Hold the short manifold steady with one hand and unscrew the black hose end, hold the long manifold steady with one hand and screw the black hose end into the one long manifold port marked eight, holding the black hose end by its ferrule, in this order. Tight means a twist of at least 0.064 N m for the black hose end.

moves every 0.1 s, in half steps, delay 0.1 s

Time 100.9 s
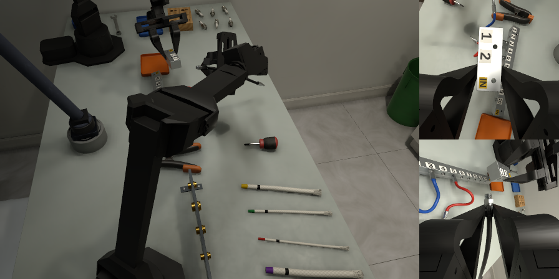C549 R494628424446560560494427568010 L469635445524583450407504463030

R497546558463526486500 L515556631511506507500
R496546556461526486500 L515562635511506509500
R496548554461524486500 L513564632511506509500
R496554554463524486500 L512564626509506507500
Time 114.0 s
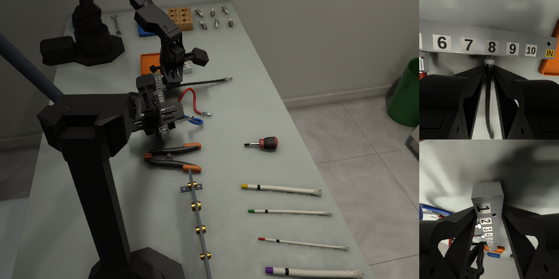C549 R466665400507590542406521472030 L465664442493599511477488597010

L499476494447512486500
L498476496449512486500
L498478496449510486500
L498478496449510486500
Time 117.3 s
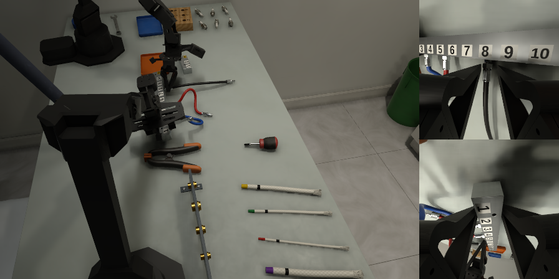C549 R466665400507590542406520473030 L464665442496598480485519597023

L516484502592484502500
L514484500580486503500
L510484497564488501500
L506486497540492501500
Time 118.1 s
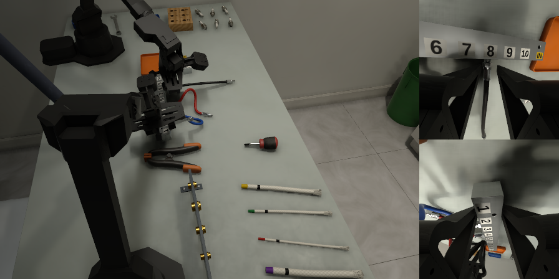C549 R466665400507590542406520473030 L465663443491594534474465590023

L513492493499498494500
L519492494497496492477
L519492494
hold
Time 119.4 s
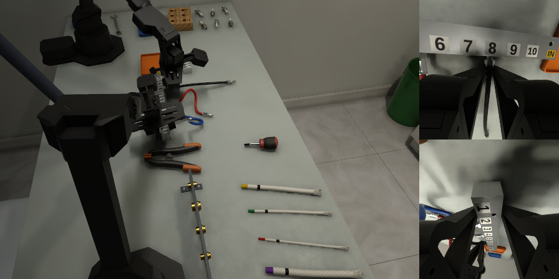C549 R466665400507590542406520473030 L466664442498600508480492598010

L497482490400524479500
L495486491402520479500
L495492491408518481500
L493496493419514485500
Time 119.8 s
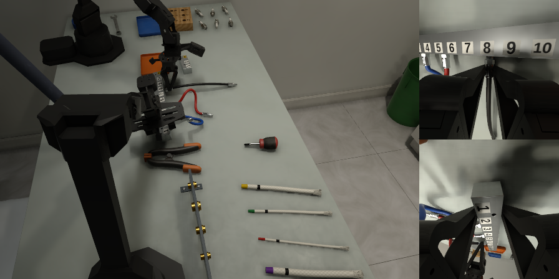C549 R466665399507590542406520473030 L465665441503590457496544590010

L491500493433510490500
L493500493452506495500
L494500495472502499513
L498498496486500500500
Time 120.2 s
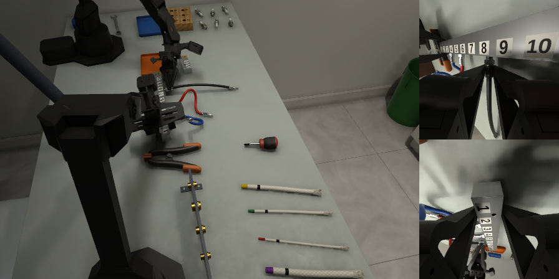C549 R466665399507590542406520473030 L464665440503573432503568573012

L498498498
hold
hold
L508488499510496499500
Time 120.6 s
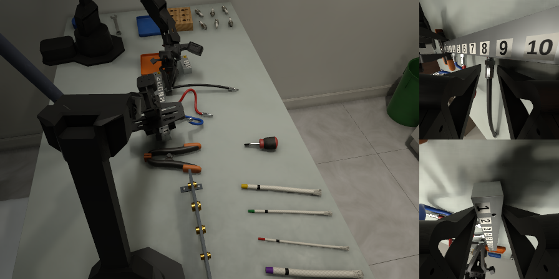C549 R466665399507590542406520473030 L463665440503572430503569572023

L518476498527492497500
L523474497548488499500
L523472495564486499500
L519476496578486503500
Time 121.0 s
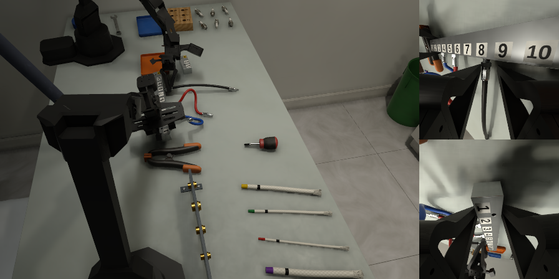C549 R466665399507590542406520473030 L464667441501586449492551586023

L521474496586486504500
L522472501594484505500
L519480506600482507500
L517482506596482507500
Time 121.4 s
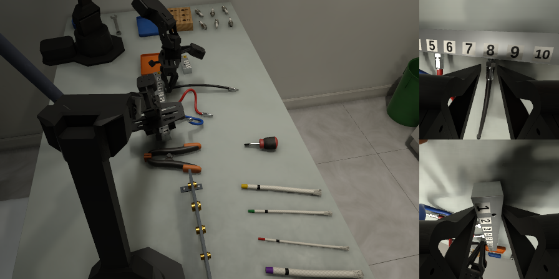C549 R466665399507590542406520473030 L466665442498600495479504598023

L512482503580484507500
L508484499558488505500
L506486497534494502500
hold
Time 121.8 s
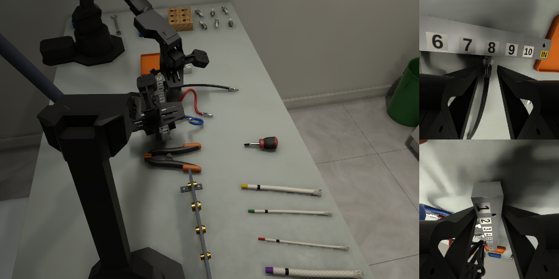C549 R466665399507590542406520473030 L467663443492595532472467590023

hold
hold
hold
L505492494500500498477
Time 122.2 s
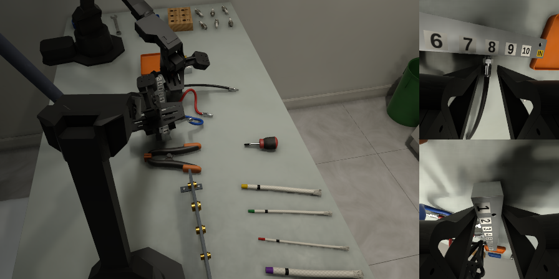C549 R466665399507590542406520473030 L467663443492594534472465589023

hold
hold
hold
hold
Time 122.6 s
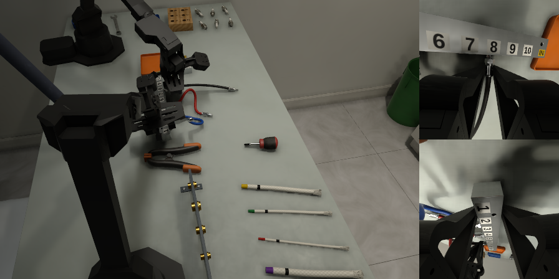C549 R466665400507590542406521472030 L467664442492594535473465589010

hold
L506486499491502495500
L506476499471506491500
L506472499447512486500
L504476496424518481500
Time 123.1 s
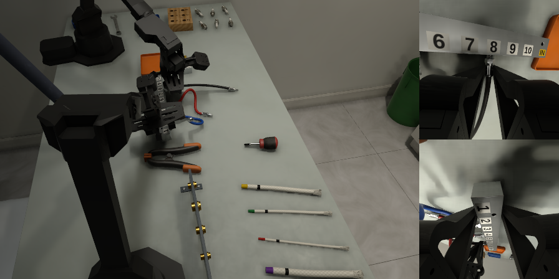C549 R466665400507590542406521472030 L467664442494597525475474593010

L501480494408522479500
L499482492400524479500
L495488489400524480500
L493500491403520483500
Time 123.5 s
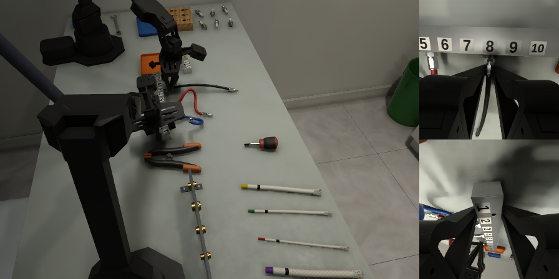C549 R466665399507590542406521472030 L466664442501598482487518598010

L491506493411516486500
L489506491425512489500
R501484506504502500500 L489502491440508493500
L493502493462504498500
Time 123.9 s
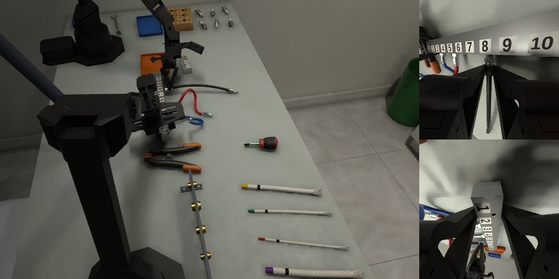C549 R466665399507590542406520473030 L464665441503577437502563577010

L495500493480500500513
L496500496
L496500496496500502500
L498498498
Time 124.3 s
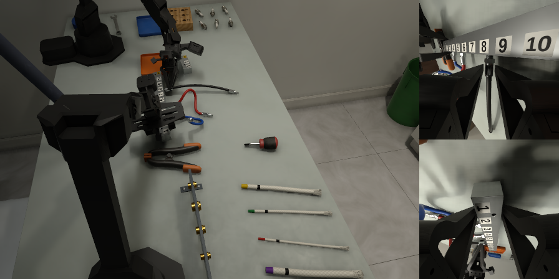C549 R466665399507590542406520473030 L464665440503572431502569572023

L502494498502500500500
L513480495518494498500
L521472494537490496500
L523472493557488498500
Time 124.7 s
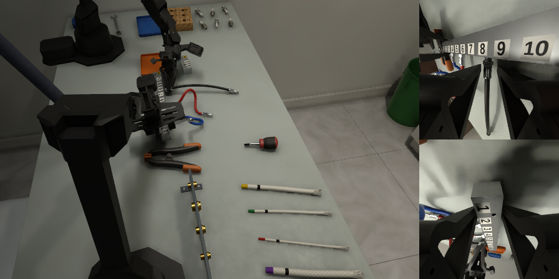C549 R466665399507590542406520473030 L463667441501576435497565576024

L521474494570488502500
L519478496582486503500
L520476500590486504500
L518482504598484507500
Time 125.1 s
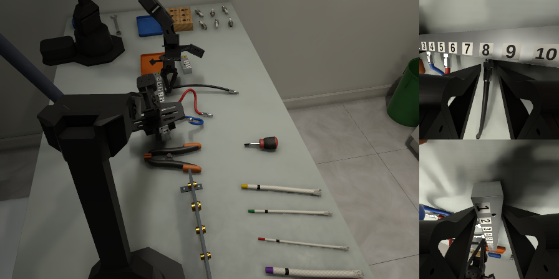C549 R466665399507590542406520473030 L465665441500595469485531594023

L517484506600482509500
L514484504590484508500
L510484501572488506500
L508486499546492503500
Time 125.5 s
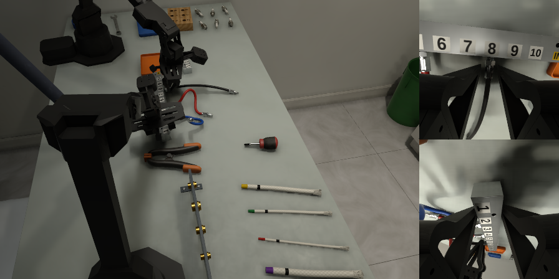C549 R466665399507590542406520473030 L466664442493598519474480594023

L506488497
hold
hold
hold
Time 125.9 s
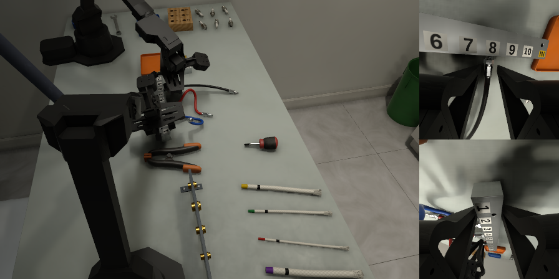C549 R466665399507590542406520473030 L467664442491594534473465590023

L505490494500500498477
hold
hold
L504490496
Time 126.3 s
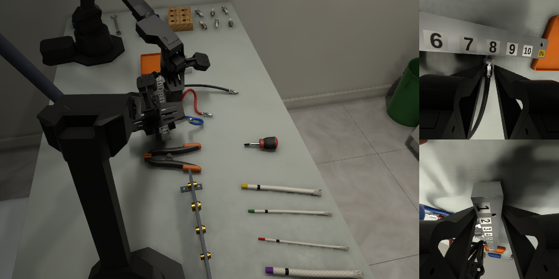C549 R466665399507590542406521472030 L467664442491594534473465589011

L504490496496500496500
L504482496481504492500
L505474494459508487500
L505474494433516484500
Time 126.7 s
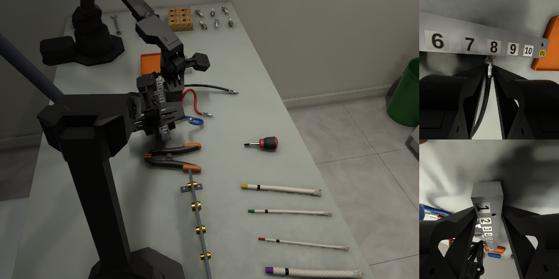C549 R466665399507590542406521472030 L467664442492595531473468591010

L503476492416520480500
L501480490404522479500
L499482490400522479500
L495490489402520481500
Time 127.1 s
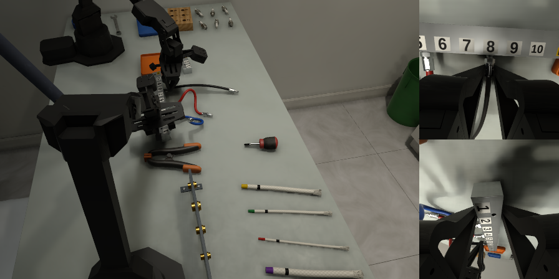C549 R466665399507590542406521472030 L466665441499599489485510598010

L493500491405518483500
L491500493417514487500
L491500493429510490500
L493498495450504494500
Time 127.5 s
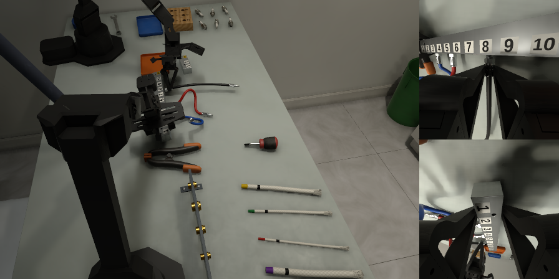C549 R466665399507590542406520473030 L464665440502580440500560580010

L496498496470500499513
L498498498
hold
hold
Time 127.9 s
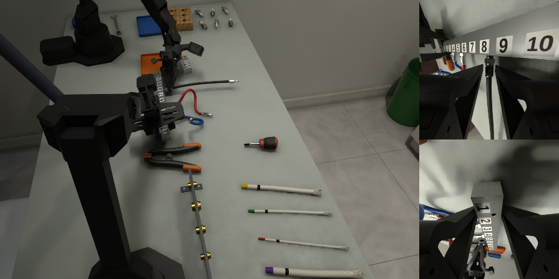C549 R466665399507590542406520473030 L464665440502572430501570572023

hold
L506488499510498499500
L516476498527494497500
L521474496549490497500
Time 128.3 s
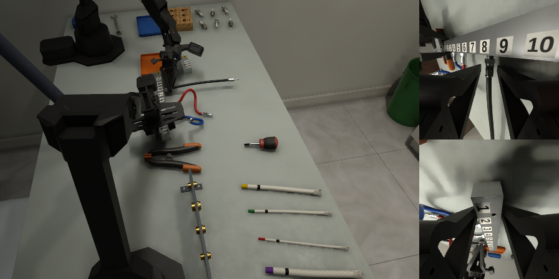C549 R466665399507590542406520473030 L463666440501574432498568574023

L521474494564488499500
L519478496578486503500
L519476496588486504500
L520476500594486505500
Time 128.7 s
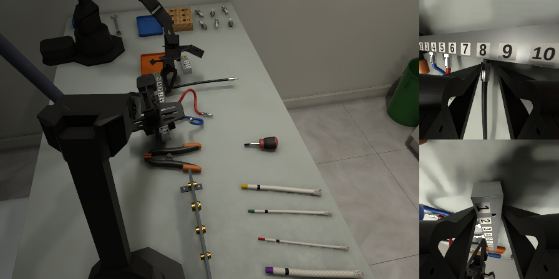C549 R466665399507590542406520473030 L464666441500593463486536592023

L518482504600484507500
L518484504596484509500
L514484502582486507500
L510486499560490505500
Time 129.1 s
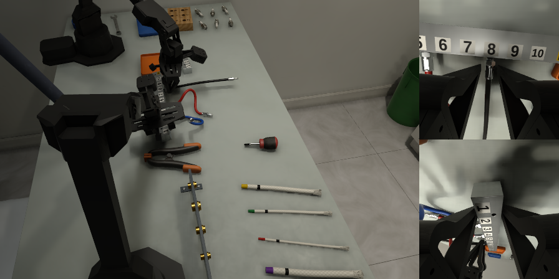C549 R466665399507590542406520473030 L466665442494599514475485596023

L506488497534494502500
hold
hold
hold
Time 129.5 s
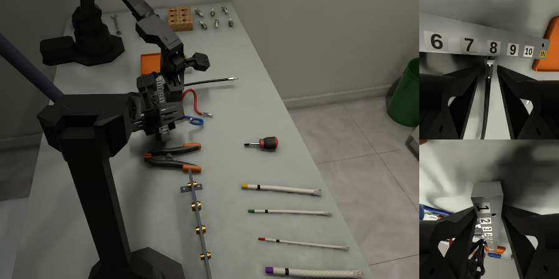C549 R466665399507590542406520473030 L466664442491594534473465590023

hold
L505490494498500498477
hold
hold
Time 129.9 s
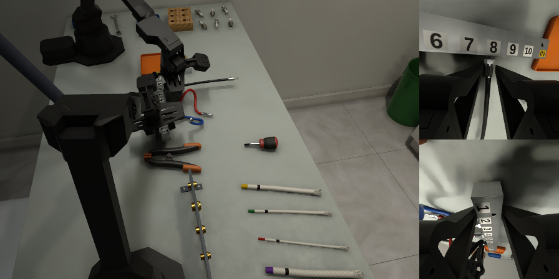C549 R466665399507590542406521472030 L466664442490594534473465589011

hold
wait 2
L505486494491502495500
L505476494471506491500
L505474493447512486500
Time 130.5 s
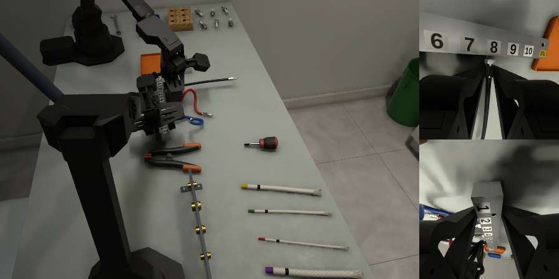C549 R466665399507590542406520472030 L466664442491595531474467591010

L503474492424518481500
L501478490408522479500
L497480490400522479500
L495482489398522478500
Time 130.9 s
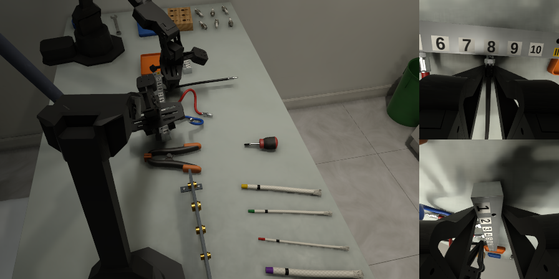C549 R466665399507590542406520472030 L466665442498600496483503598010

L495486491402518479500
L493490493409514482500
L493494495423510487500
L493498495440508493500
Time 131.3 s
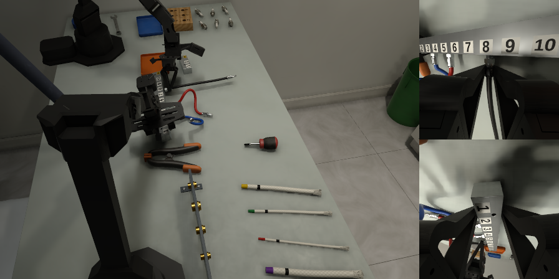C549 R466665399507590542406521472030 L464665440502582443499557582010

L496498498462504498500
L498498500478500499513
L500498500
hold
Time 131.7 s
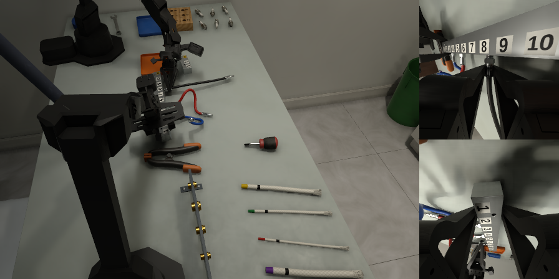C549 R466665399507590542406521472030 L463665440502572431502569572018

hold
L504494500504498500500
L512482497518494498500
L519476496536490498500
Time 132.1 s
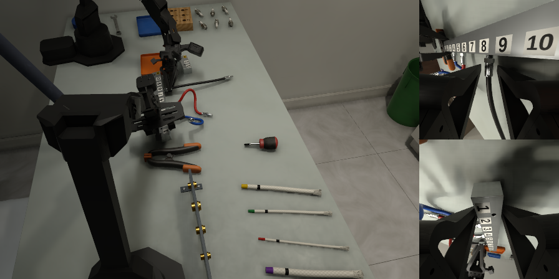C549 R466665399507590542406521472030 L463667441501574432498568574023

L521474492557488498500
L519476494572488502500
L517476496584488504500
L518472498592486504500
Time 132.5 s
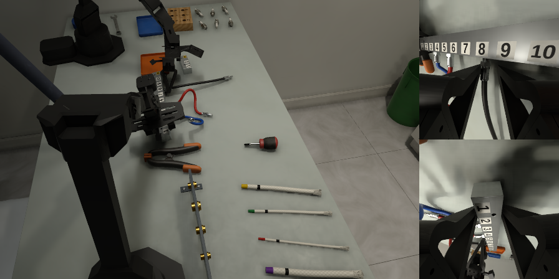C549 R466665399507590542406521472030 L464667441499591458487542590023

L518478500598486507500
L518482504600484509500
L516484504588486508500
L512484501572488506500
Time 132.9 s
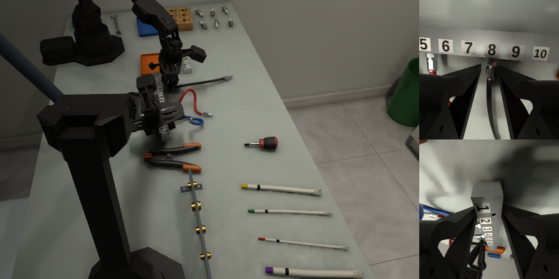C549 R466665399507590542406521472030 L466665441494599508476491597023

L508486499546492503500
hold
hold
hold
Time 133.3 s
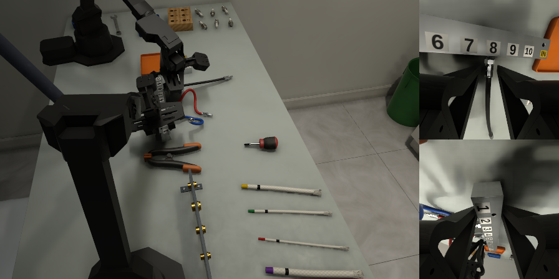C549 R466665399507590542406521472030 L466664442490594533473465590023

hold
L505490494500500498477
hold
hold
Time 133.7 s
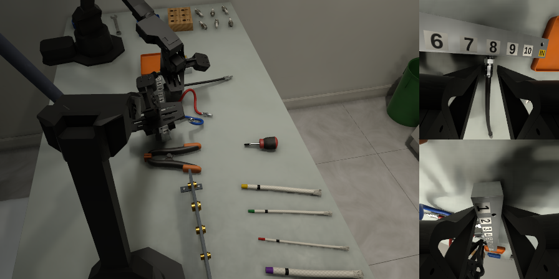C549 R466665399507590542406521472030 L466664442490593534473464589014

hold
hold
hold
L505490494496500496500
L505482494481504492500
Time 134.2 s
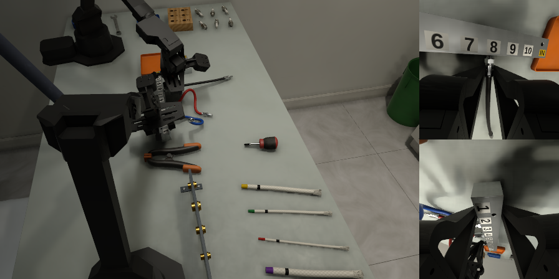C549 R466665399507590542406521472030 L466664442490593534473464589010

L506474497459508487500
L505474494434516482500
L503476492414520480500
L499478492404522479500
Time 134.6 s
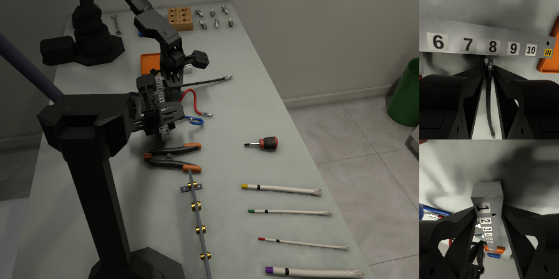C549 R466665399507590542406521472030 L466664442495599515477484596010

L497480492398522478500
L495484491400520479500
L493486493404518479500
L491492495417512483500
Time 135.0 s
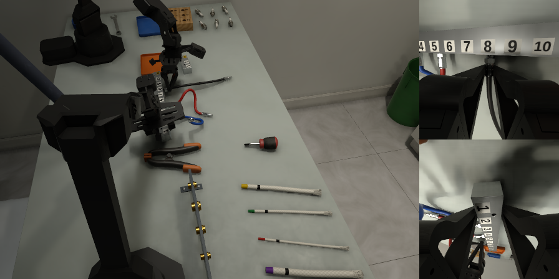C549 R466665399507590542406521472030 L465665441501593462493538592010

L489498495431508490500
L492500497452504495500
L496500500472502499513
hold
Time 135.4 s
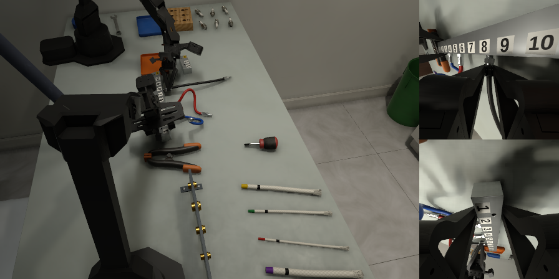C549 R466665399507590542406521472030 L463665440502574433502567574010

hold
hold
hold
L500498500
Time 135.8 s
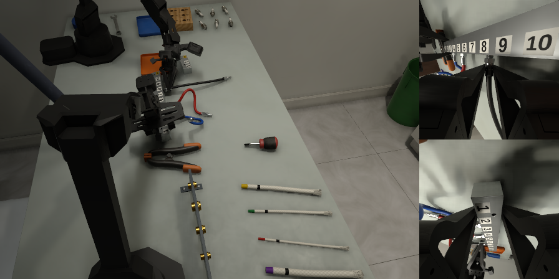C549 R466665399507590542406521472030 L463665440502572430501570572021

hold
L508488499510496499500
L518476498527492497500
L521476494546488499500
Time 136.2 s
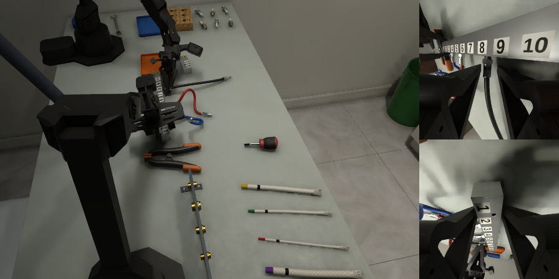C549 R466665399507590542406521472030 L463667441501576435497565576024

L521476492564488501500
L517480494578488505500
L519476496588488504500
L518478500594486505500
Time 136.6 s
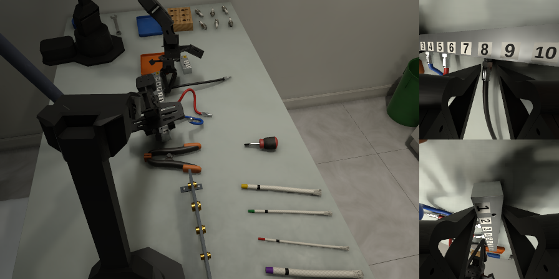C549 R466665399507590542406521472030 L464666441499595469484531594023

L518482504600484507500
L516484504596484509500
L512484501582486507500
L508486499560490505500
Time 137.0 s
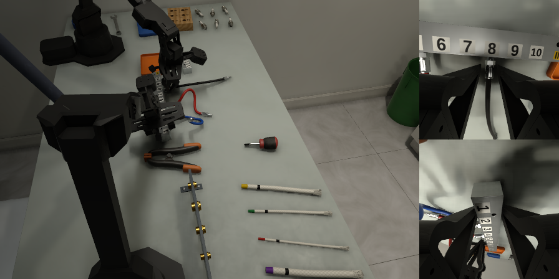C549 R466665399507590542406521472030 L465665442493598519474479594023

L506486497534494502500
L507488495516498500477
hold
L505490494500500498500
